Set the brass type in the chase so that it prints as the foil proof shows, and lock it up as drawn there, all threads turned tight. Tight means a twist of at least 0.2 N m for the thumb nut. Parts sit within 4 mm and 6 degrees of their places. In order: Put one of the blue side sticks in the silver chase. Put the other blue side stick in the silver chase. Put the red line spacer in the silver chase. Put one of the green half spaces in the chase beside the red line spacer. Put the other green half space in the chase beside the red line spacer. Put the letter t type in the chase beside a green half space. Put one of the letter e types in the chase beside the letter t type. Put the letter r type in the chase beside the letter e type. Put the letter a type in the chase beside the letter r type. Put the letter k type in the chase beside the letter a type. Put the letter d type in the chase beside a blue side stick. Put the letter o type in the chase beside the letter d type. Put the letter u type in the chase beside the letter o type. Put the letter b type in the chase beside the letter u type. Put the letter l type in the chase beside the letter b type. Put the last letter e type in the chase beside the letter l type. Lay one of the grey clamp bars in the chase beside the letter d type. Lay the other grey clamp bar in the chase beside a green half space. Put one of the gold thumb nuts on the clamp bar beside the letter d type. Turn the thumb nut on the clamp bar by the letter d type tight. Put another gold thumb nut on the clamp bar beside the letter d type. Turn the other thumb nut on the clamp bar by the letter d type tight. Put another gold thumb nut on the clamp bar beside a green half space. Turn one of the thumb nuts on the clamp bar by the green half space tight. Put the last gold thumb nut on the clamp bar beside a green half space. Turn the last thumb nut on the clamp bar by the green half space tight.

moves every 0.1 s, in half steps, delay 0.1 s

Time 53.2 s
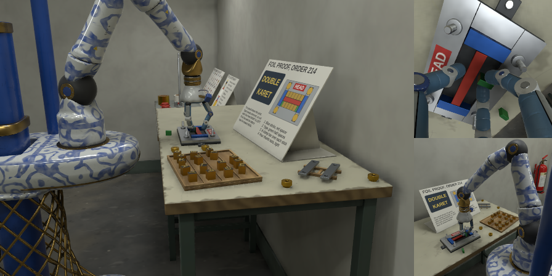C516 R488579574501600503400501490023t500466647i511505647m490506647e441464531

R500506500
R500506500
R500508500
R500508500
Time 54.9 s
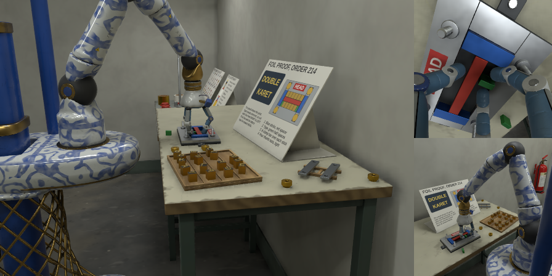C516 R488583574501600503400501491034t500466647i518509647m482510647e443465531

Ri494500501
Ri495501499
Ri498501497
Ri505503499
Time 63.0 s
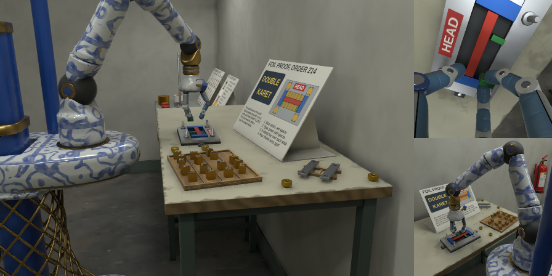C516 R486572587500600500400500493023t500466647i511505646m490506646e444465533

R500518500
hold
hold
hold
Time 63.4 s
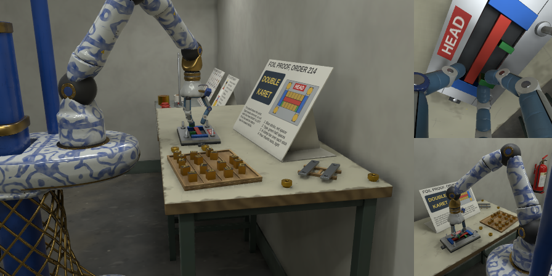C516 R487576587500600500401500487023t500466647i511505646m490506646e447467533

R498500501498504501500
R496502501497510502500
R496504501497510502500
R498508501
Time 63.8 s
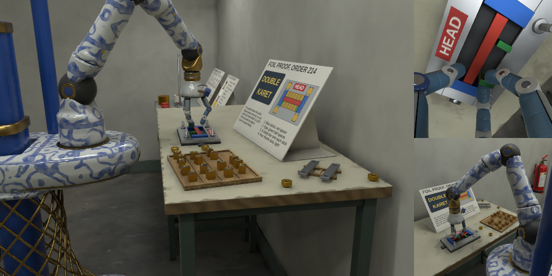C516 R486577587499600498400499492023t500466647i511505646m490506646e447468534

R500510500
R500512500
R500510500
R502508499
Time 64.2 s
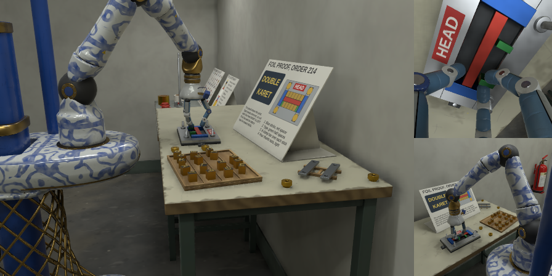C516 R486579587499600498400498492023t500466647i511505646m490506646e449469534

R503506500
R501506502
R500506500
R499508498
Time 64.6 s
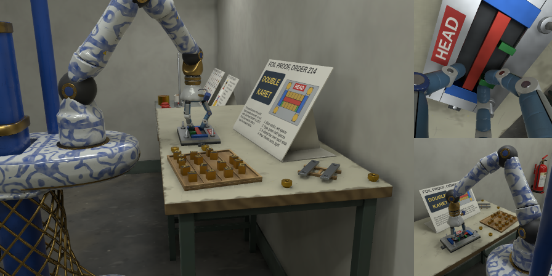C516 R487580587499600498400498492023t500466647i511505646m490506646e450469535

R500508500
R500508500
R500506500
hold
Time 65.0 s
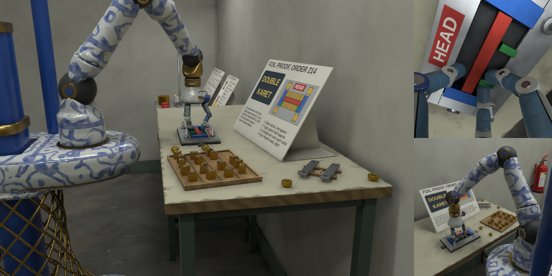C516 R487582587499600498400498492023t500466647i511505646m490506646e451470535

hold
hold
R500494500
R500486500
R500480500
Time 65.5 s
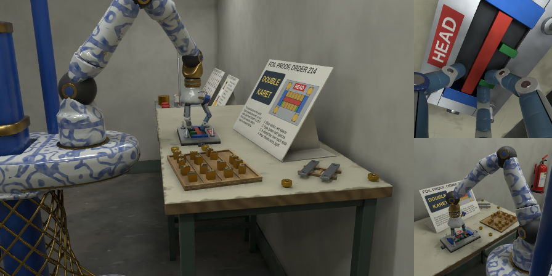C516 R487582587499600498400499492023t500466647i511505646m490506646e451470535

R500478500
R500480500
R500486500
hold
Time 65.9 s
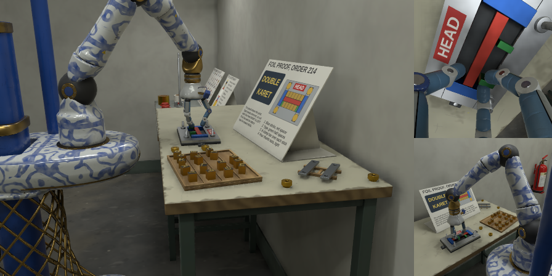C516 R487577587499600498400499492023t500466647i511505646m490506646e448468534

R500498500
hold
hold
R500502500500504500500
R499504498498510501500
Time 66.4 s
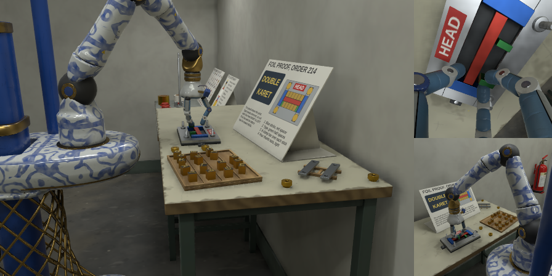C516 R487577587499600498400499492023t500466647i511505646m490506646e448468534

R497508500498510501500
R498510501
R500510500
R502508499
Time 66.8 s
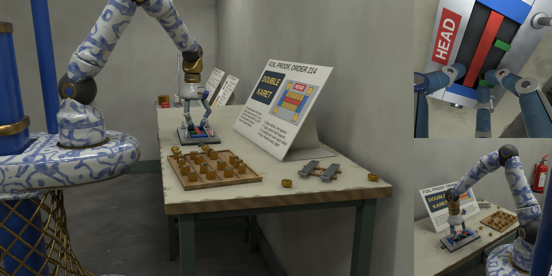C516 R486579587498600498400498497023t500466647i511505646m490506646e449469535

R503506500
R503506500
R500508500
R499508498
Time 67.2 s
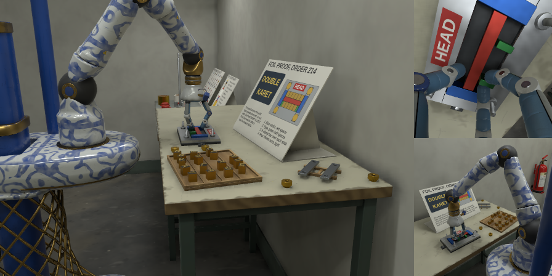C516 R487580587498600498400498497023t500466647i511505646m490506646e450469535

R500508500
R500506500
R500506500
hold
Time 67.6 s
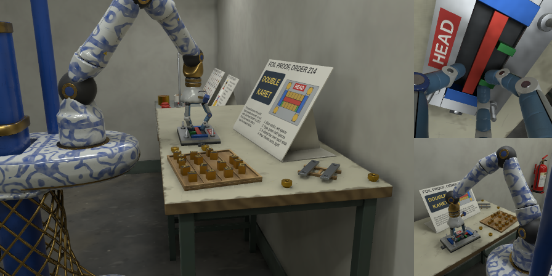C516 R487582587498600498400498497023t500466647i511505646m490506646e451470536

hold
hold
R500494500
R500486500
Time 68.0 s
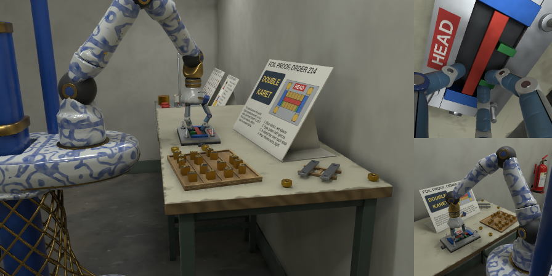C516 R487582587498600498400498497023t500466647i511505646m490506646e451470536

R500480500
R500478500
R500480500
R500486500
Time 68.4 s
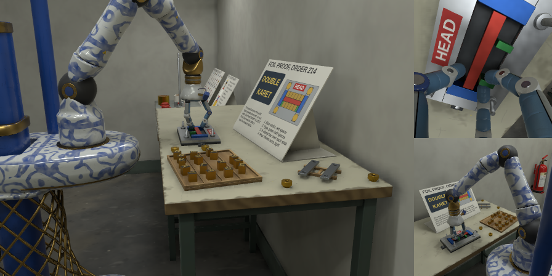C516 R487579587498600498400498497023t500466647i511505646m490506646e449469535

R500494500
hold
hold
R498502501
R497504500
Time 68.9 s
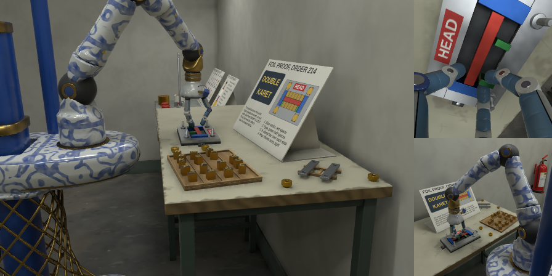C516 R487577587498600498400498497023t500466647i511505646m490506646e448468535

R497508500
R499510498
R500510500
R503508500
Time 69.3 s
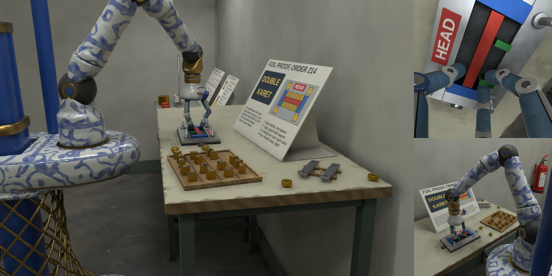C516 R486579587498600498400498497023t500466647i511505646m490506646e449469535

R503506500
R502506499
R500506500
R500508500
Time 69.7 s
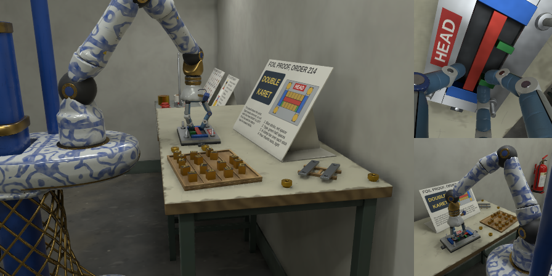C516 R487581587498600498400498497023t500466647i511505646m490506646e450469535

R500508500
R500508500
R498506501
hold
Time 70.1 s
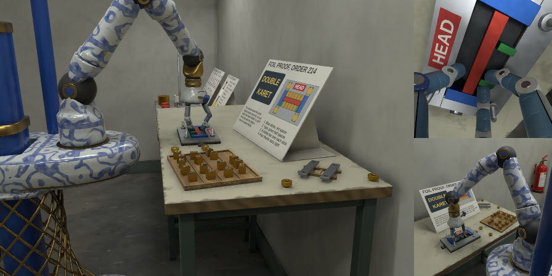C516 R487582587498600498400498497023t500466647i511505646m490506646e451470536

hold
Ri505503500m494504500
Ri508505500m492504499
Ri508504499m492504499
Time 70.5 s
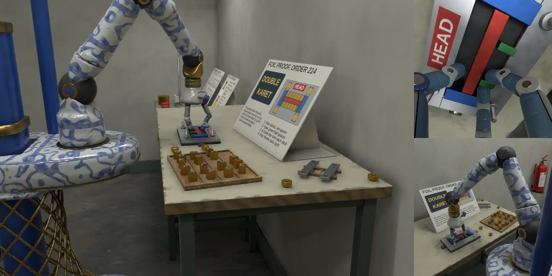C516 R487582587498600498400498497028t500466647i514507646m487509646e451470536

Ri506503500m493503500
Ri501501501m498501501
Ri498500501m501499501
Rm502498502
Rm504497502
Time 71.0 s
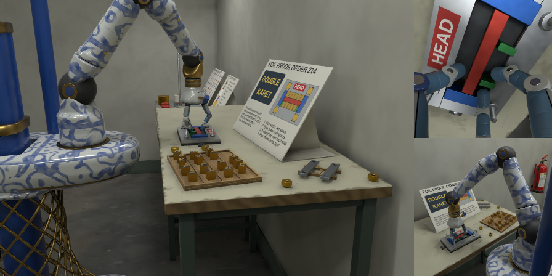C516 R487582587498600498400498497034t500466647i518509647m483510646e451470536

Rm501499501
hold
Rm499501499
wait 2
R500496500
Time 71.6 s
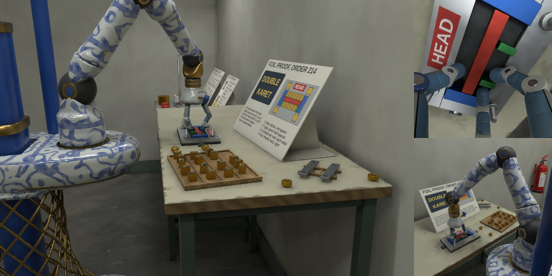C516 R487582587498600498400498497032t500466647i517509646m484509647e451470536

R500492500
R500480500
R502464496
R505442476498502501500
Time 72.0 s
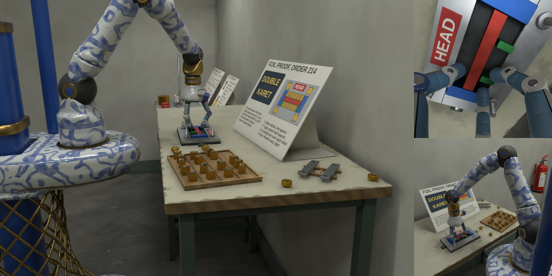C516 R487578587498600498400498497032t500466647i517509646m484510647e449468535

R509430453498504501500
R515446421500508500500
R520476394502510499500
R523494382500512500500
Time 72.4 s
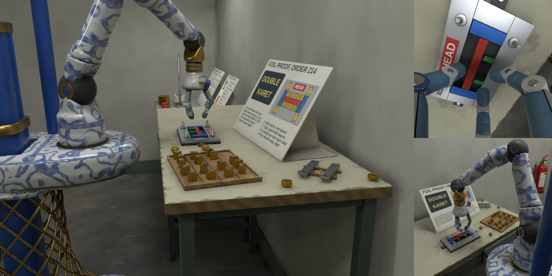C516 R490568572499600498400499502032t500466647i517509646m484510647e437462528

R523498379500514500500
R523500379500514500500
R523500379502516499500
R523500379500516497500
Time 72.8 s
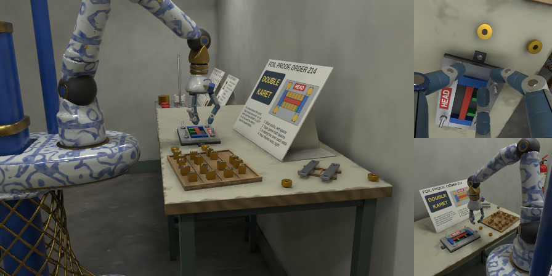C516 R495567546499600500401499513032t500466647i517509646m484510647e432461521

R523500379499514498500
R523500382500512500500
R522506390500510500500
R517522411499508498500
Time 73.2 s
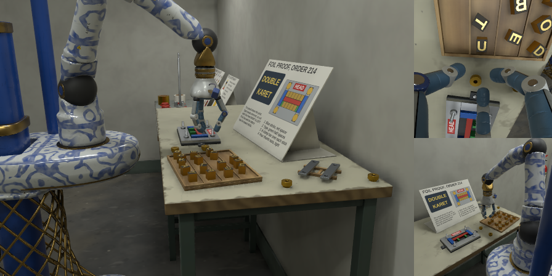C516 R499568521499600501402499522032t500466647i517509646m484510647e431463512

R513536437
R507538467499502498500
R501530489
R500516500
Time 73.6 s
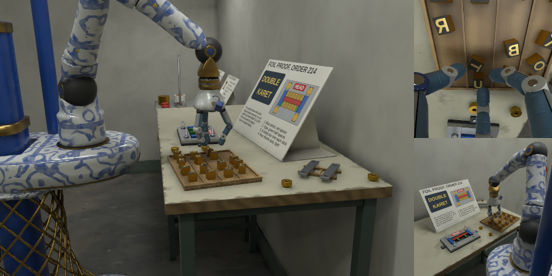C516 R501575512500600501403500524032t500466647i517509646m484510647e434466507

hold
hold
hold
R500500500t500496500i492496501m507495501
hold
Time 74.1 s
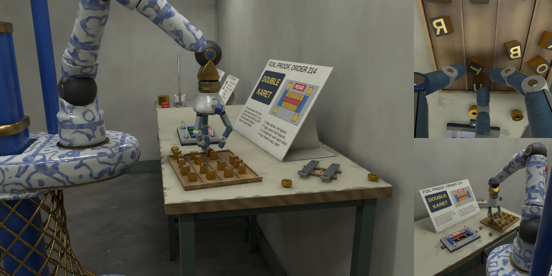C516 R501576512500600500403500524031t500465647i516509647m484509647e434466507

Ri492496500m508495500
Ri495497499m506497499
hold
hold
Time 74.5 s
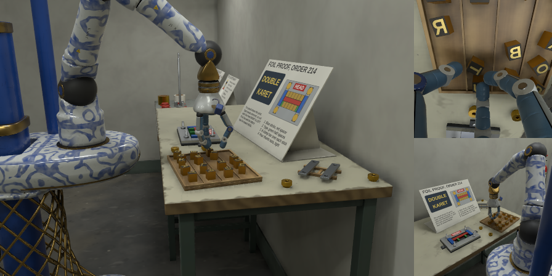C516 R501576512500600500403500524021t500462647i508504647m493504647e434466507

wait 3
R499502498
R498504497498502501500
R497506492
R497508492501502502500
